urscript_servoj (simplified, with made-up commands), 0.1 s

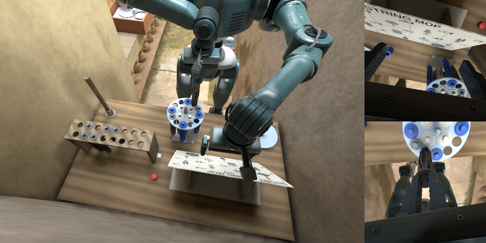R joints 121 23 -108 119 -66 74 -100, 333 -46 373, -1 -1 -100, 13 -99 0, 12. L joints 98 2 -93 39 -84 95 -142, 608 58 373, 0 1 -100, 1 -100 -1, 110. Torso joints 508. Base. Camera 778 -46 841, -48 -6 -87, -15 99 2
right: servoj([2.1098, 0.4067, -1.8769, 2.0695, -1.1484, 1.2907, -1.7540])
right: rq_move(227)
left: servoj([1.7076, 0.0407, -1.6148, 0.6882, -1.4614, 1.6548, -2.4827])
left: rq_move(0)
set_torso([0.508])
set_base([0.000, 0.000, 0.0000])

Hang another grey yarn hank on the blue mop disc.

right: servoj([2.0306, 0.3710, -1.9714, 2.0980, -1.2793, 1.1824, -1.6976])
right: rq_move(254)
left: servoj([1.7067, 0.0421, -1.6150, 0.6899, -1.4616, 1.6539, -2.4824])
